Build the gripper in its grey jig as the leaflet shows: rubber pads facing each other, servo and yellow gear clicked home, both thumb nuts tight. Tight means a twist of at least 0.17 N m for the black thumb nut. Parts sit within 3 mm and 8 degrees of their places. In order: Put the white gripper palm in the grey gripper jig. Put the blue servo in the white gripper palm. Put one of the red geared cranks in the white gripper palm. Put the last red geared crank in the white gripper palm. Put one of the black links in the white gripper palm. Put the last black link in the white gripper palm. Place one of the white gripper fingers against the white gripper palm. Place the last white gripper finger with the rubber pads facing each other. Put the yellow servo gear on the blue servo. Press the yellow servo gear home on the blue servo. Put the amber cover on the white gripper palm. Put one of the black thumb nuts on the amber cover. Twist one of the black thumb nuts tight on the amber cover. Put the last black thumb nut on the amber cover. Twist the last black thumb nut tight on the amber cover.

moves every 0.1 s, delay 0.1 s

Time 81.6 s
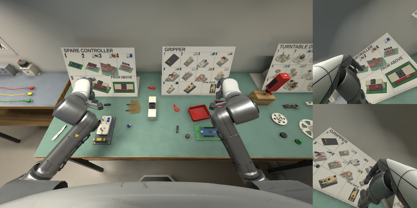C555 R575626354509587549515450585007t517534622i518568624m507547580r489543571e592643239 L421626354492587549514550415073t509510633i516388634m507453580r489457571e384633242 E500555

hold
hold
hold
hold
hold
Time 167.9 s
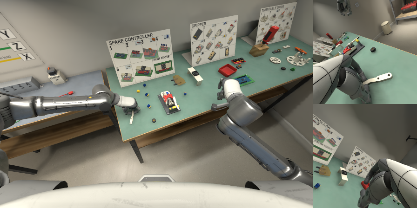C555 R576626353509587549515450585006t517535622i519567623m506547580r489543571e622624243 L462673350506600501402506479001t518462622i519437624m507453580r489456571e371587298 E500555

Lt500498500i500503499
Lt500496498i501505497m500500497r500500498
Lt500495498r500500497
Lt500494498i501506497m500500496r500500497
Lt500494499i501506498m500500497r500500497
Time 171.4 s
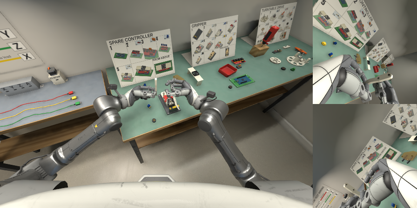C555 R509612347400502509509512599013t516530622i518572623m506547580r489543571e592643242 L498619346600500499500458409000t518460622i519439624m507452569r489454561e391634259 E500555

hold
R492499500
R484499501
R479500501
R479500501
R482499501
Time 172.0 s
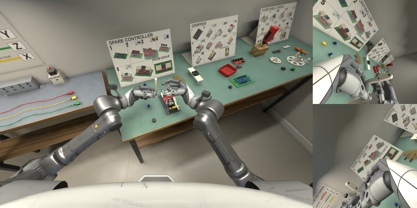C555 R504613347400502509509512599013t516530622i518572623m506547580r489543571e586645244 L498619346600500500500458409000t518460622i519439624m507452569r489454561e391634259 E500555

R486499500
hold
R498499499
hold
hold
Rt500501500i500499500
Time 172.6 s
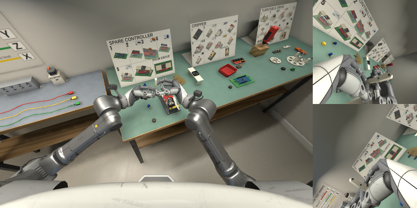C555 R498613348400502509509512599013t516530622i518572623m506547580r489543571e580647245 L498619346600500499500458409000t518460622i519439624m507452569r489454561e391634259 E500555

Rt501505500i500495500
hold
Rt501505500
Rt501504500i501495500
Rt501504500i501495500
Rt501504500i501495500
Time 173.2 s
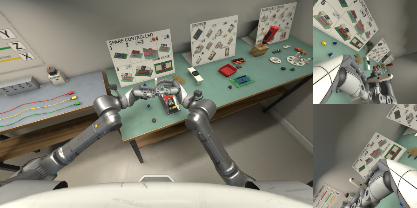C555 R498613348400502509509512599003t517537622i519566624m506547580r489543571e580647245 L498619346600500499500458409000t518460622i519439624m507452569r489454561e391634259 E500555

Rt501504500i500495500
Rt500499500i500495500
Ri500495500
Rt500503499i500498498
Rt501508498i501497497m500500497r500500498
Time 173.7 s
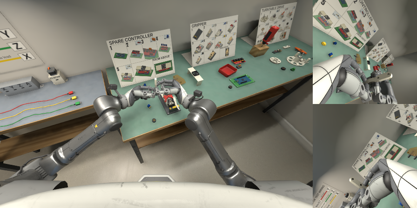C555 R498613348400502509510512599001t517537622i519561624m506547580r489543571e580647245 L498619346600500499500458409000t518460622i519439624m507452569r489454561e391634259 E500555

Rt501509497i501496497r500500497
Rt501507498m500500496r500500497
Rt500506498m500500497r500500497
Rt500505498m500500497r500500497
Rt500505498m500500497r500500497
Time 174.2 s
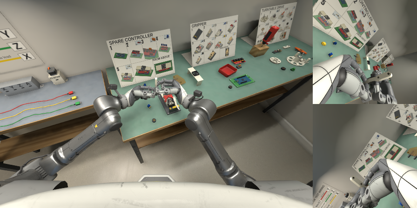C555 R498613348400502509509512599000t518540622i519562623m506547575r489544567e580647245 L498619346600500499500458409000t518460622i519439624m507452569r489454561e391634259 E500555

Lt500496499i501504498
Rm500500497r500501497 Lt500499500i500501500
Lt500501500i500499500
Rm500500497r500501497
Lt500501500
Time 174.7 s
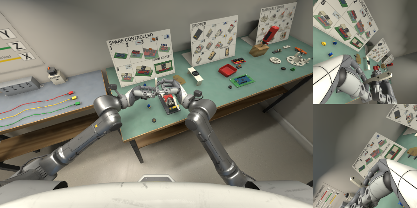C555 R498613348400502509510512599000t518540622i519562623m507547571r489545563e580647245 L498619346600500499500458409000t518461622i519437624m507452569r489454561e391634259 E500555

Rm500501497r500501498 Lt500501500i500499500
Lt500503500i500497500
Lt499507500i499492499m500501503r500501503
Lm500501506r500501506
Lt499505500m500501508r500501506
Lm499500507r500501506
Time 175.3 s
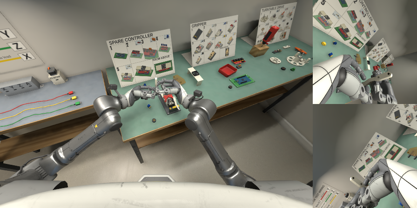C555 R498613348400502509509512599000t518540622i519562623m507548568r489546561e580647245 L498619346600500499500458409009t517467622i518430623m507453572r489455564e391634259 E500555

Lm499500505r500501505
hold
hold
Lm500500501r500500501
hold
L498499499
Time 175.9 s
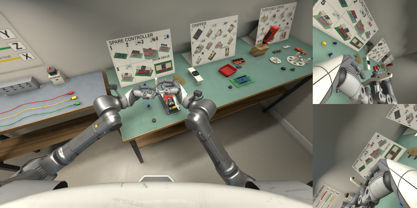C555 R498613348400502509509512599000t518540622i519562623m507548568r489546561e580647245 L498619346600500499500458409012t516469622i518428623m506453580r489456571e391634259 E500555

L490499499
L480499499
L470499498
L464499498
L469499499
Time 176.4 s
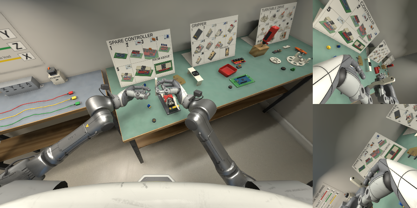C555 R498613348400502509509512599000t518540622i519562623m507548568r489546561e580647245 L487619346600500500500458409012t516469622i518428623m506453580r489456571e379627256 E500555

L478499499
L490499499
hold
hold
hold
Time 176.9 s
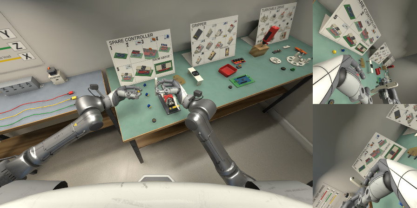C555 R498613348400502509509512599000t518540622i519562623m507548568r489546561e580647245 L481619346600500499500458409012t516469622i518428623m506453580r489456571e374622255 E500555

hold
hold
L493499500503499506500
L485499501506498512500
L475497501509497520500
L468496502511496527500
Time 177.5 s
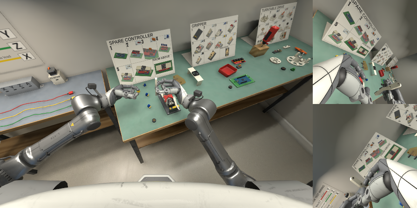C555 R498613348400502509509512599000t518540622i519562623m507548568r489546561e580647245 L475620347599516503508465407012t516469622i518428623m506453580r489456571e370619254 E500555

L461493503514495533500
L458491503515495537500
L457492503515495539500e478469506
L458495503514495539500e482471507
L459502503514495539500e488479504
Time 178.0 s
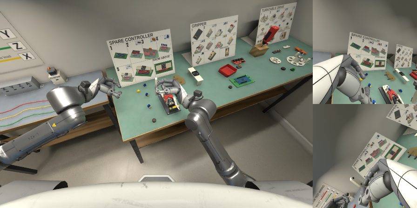C555 R498613348400502509509512599000t518540622i519562623m507548568r489546561e580647245 L451619350568569522528503404012t516469622i518428623m506453580r489456571e360605255 E500555

L460508503513495539500e493488503
L461511502512495538500e496494502
L463511502512495536500e499496502
L468509502510495533500
L474506502508496527500
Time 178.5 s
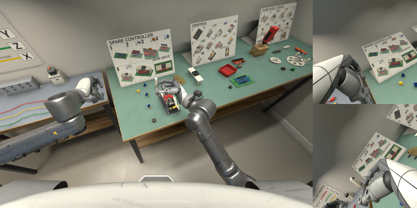C555 R498613348400502509509512599000t518540622i519562623m507548568r489546561e580647245 L430624352517589543523539411012t516469622i518428623m506453580r489456571e357601255 E500555

L481504501505497520500
L487503500503498514500
L494501500502499507500
hold
hold
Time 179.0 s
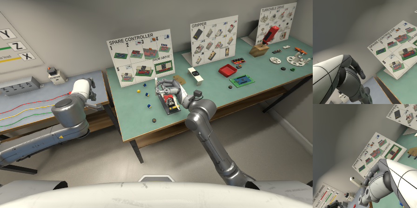C555 R498613348400502509509512599000t518540622i519562623m507548568r489546561e580647245 L421626353491586550515550415012t516469622i518428623m506453580r489456571e357601255 E500555

hold
hold
hold
L502499499
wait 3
B501501504
B505505516
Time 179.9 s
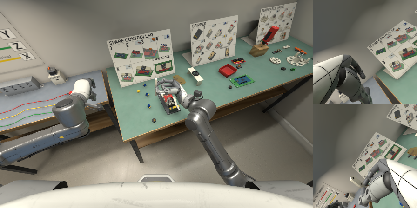C555 R498613348400502509509512599000t518540622i519562623m507548568r489546561e580647245 L422626353492586549515550415012t516469622i518428623m506453580r489456571e358601256 E500555

B510510532
B514514548
B517518560
L499500499500500500500 B519521567
B520521569
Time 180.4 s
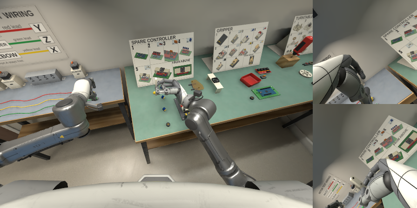C555 R498613348400502509509512599000t518540622i519562623m507548568r489546561e581647242 L421626353491587549515550415012t516469622i518428623m506453580r489456571e359601258 E500555

B519519566
L501498498 B517517557
B513513544
B508508528
hold
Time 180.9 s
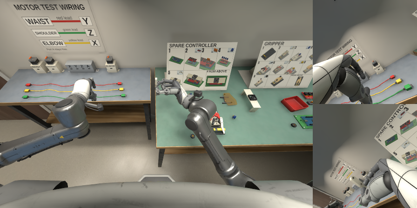C555 R498613348400502509509512599000t518540622i519562623m507548568r489546561e582647243 L422626353492587549515550415012t516469622i518428623m506453580r489456571e359601256 E500555

hold
hold
hold
hold
hold
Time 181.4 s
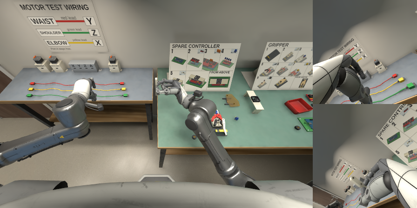C555 R498613348400502509509512599000t518540622i519562623m507548568r489546561e580647245 L422626353491586549515550415012t516469622i518428623m506453580r489456571e357602256 E500555

hold
hold
R505500501500501494500
R509502504499502487500
R514505507499503478500
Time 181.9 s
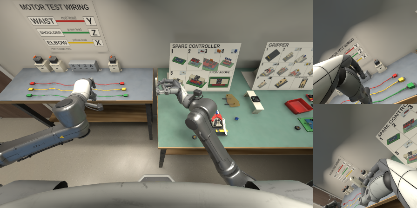C555 R499613349401508510511511599000t518540622i519562623m507548568r489546561e580647246 L422626353491586549515550415012t516469622i518428623m506453580r489456571e358601256 E500555

R519506509498504471500
R524507509496506464500
R527507507495507460500
R529506505493508459500
R530506502492509459500
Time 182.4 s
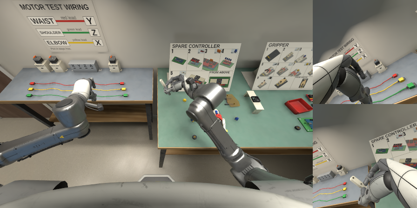C555 R511620353423562517526507596000t518540622i519562623m507548568r489546561e587641261 L422626353491586549515550415012t516469622i518428623m506453580r489456571e358601256 E500555

R532506498490510460500
R533505496490511462500e502473551
R527504495492510471500e500479537
R520503495494507482500e504483524
R511501495496504488500e527464531
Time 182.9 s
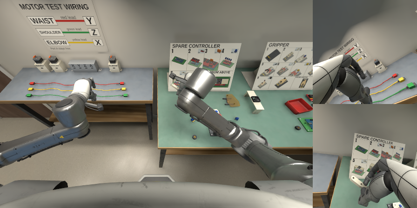C555 R528624352474596514546499589000t518540622i519562623m507548568r489546561e590630284 L422626353491587549515550415012t516469622i518428623m506453580r489456571e358601255 E500555

R512502495496504489500e557424550
R519504495495506489500e555414549
R522505496495507490500e535424538
R525506492495509491500e524429529
R538509486494516490500e522421525
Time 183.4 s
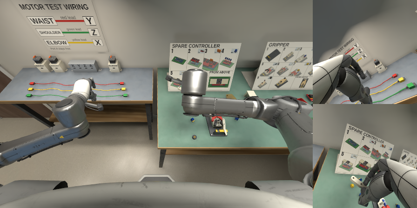C555 R538627349497599510556494583000t518540622i519562623m507548568r489546561e611592306 L422626353491587549515550415012t516469622i518428623m506453580r489456571e357601255 E500555

R552513480494522491500e523430513
R556515476496524495500e525454497
R553519472497524499500e525475486
R548522469498524500500e522490482
R542526466499523500500e520498481
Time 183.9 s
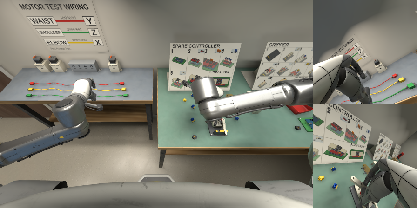C555 R565636337506600504584492554000t518540622i519562623m507548568r489546561e624571304 L422626353491586549515550415012t516469622i518428623m506453580r489456571e357601255 E500555

R535529464499521500500e516506481
R530529465499518500500e514509481
R524527469499515500500
R518523477499512500500
R509519487
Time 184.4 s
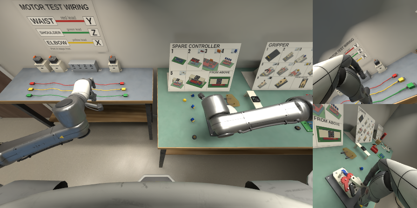C555 R578649322507600502596493528000t518540622i519562623m507548568r489546561e630574296 L422626353491587549515550415012t516469622i518428623m506453580r489456571e357601256 E500555

R503513495499502499500
R500506498
hold
hold
hold
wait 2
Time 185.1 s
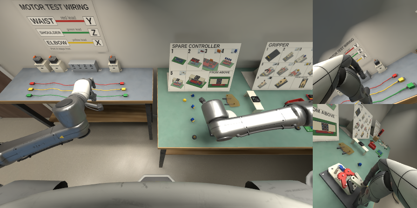C555 R580654320508600500597493524000t518540622i519562623m507548568r489546561e631578294 L422626353491586549515550415012t516469622i518428623m506453580r489456571e357601256 E500555

R500500500
R499500500
hold
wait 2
R499504499
R497509500501499501500
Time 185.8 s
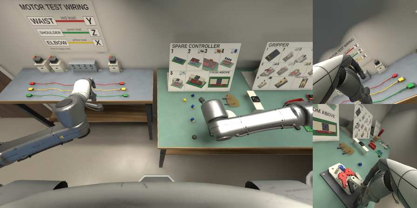C555 R580654321508600500597493524000t518540622i519562623m507548568r489546561e631578294 L422626353491586549515550415012t516469622i518428623m506453580r489456571e357601256 E500555

R498512500
R499511499
R500506499
hold
hold
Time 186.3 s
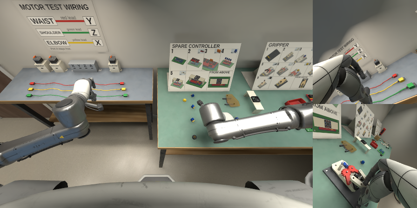C555 R579659321507600501597493525000t518540622i519562623m507548568r489546561e630581294 L422626353491587549515550415012t516469622i518428623m506453580r489456571e357601256 E500555

R500499499
hold
R500499500500499498500
R500500500499498497500
R500501500499498497500
R500501499500498498500e496499505
R500502499
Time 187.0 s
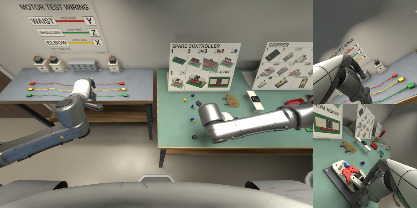C555 R579659321510599500596490527000t518540622i519562623m507548568r489546561e628582295 L422626353491587549515550415012t516469622i518428623m506453580r489456571e357601256 E500555

R500503499
R500503499
R500502499
R501501499
hold
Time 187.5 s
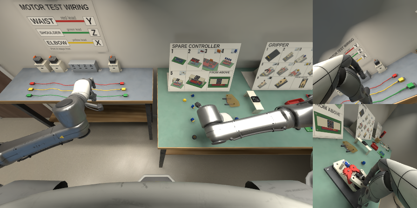C555 R579661321511599501595489528000t518540622i519562623m507548568r489546561e628582296 L422626353491587549515550415012t516469622i518428623m506453580r489456571e357601256 E500555

R501500498
R500501497
hold
R499500498
R498500499
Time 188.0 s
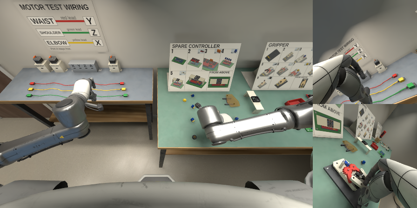C555 R579661321511599501595490528000t518540622i519562623m507548568r489546561e628583295 L422626353491587549515550415012t516469622i518428623m506453580r489456571e357601256 E500555

R499500500
hold
R501499501t500506498m500501500r500501500
R501500500
R501500500
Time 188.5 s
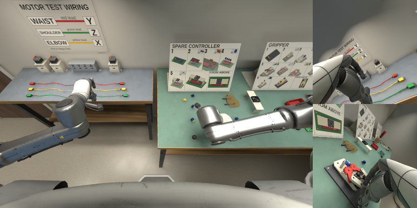C555 R579661321511599501595490528000t518540622i519562623m507548568r489546560e628583295 L422626353491586549515550415012t516469622i518428623m506453580r489456571e357601256 E500555

hold
hold
R499500499501500500500
R499501499502500500500
R501502498502500500500
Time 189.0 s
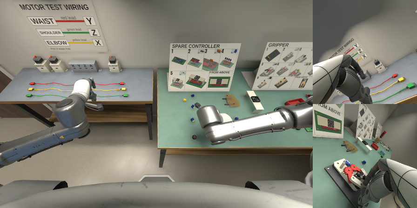C555 R579662321511599501595489528000t518540622i519562623m507549568r489546561e627583296 L422626353491586549515550415012t516469622i518428623m506453580r489456571e357601256 E500555

R502502498502500500500
R501502498
R499502500
R498502500
hold
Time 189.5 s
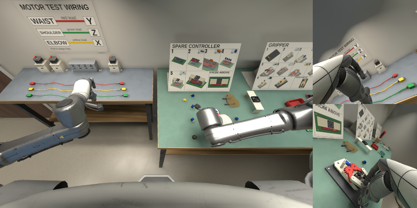C555 R579663321511599504595489528000t518540621i519562623m507549568r489546561e627584295 L422626353491586549515550415012t516469622i518428623m506453580r489456571e357601256 E500555

R500500499
R501500499
hold
R501500499
hold
hold
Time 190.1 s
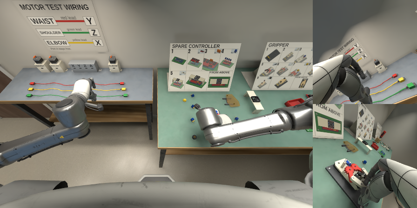C555 R578663321511599504595489528000t518540621i519562623m507549568r489546561e627584295 L422626353491586549515550415012t516469622i518428623m506453580r489456571e357601256 E500555

Rt500503499i500498499
R501500499t500499500i500499500
Ri500501500
Rt500499500
Rt500499500i500501500
Rt500499500i500501500
Rt500498500i500503500
Ri500502500
Ri500502500m500499503r500499503
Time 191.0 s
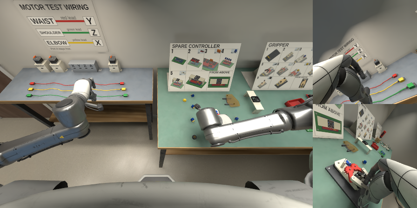C555 R579663321511599504595489528003t518537621i519565623m507549568r489546561e627584295 L422626353491587549515550415012t516469622i518428623m506453580r489456571e357601256 E500555

Rt500499500m500499506r500499506
Rt499499501i499501500m500500506r500499506
Rm500500507r500499506
R500495499m500500502r500498505
R500489499t500499500m500500502
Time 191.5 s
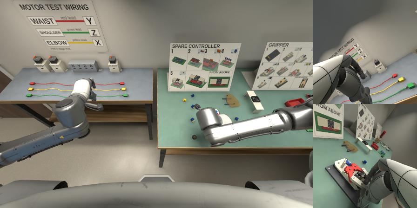C555 R579662321511599504595489528005t517535622i518567624m507548576r489544569e627584295 L422626353491587549515550415012t516469622i518428623m506453580r489456571e357601255 E500555

R501481498m500500502r500499502e503487503
R501475495e504478507
R504476491500500501500m500500502e506477503
R506485488m500500502
R504494492m500500502
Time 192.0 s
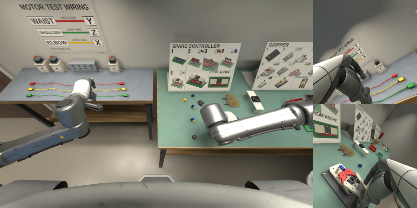C555 R580652318510599504596490528006t517535622i518567624m507547578r489543571e631576295 L422626353491587549515550415012t516469622i518428623m506453580r489456571e358601255 E500555

Rm500500502
hold
Rm500500501
hold
hold
hold
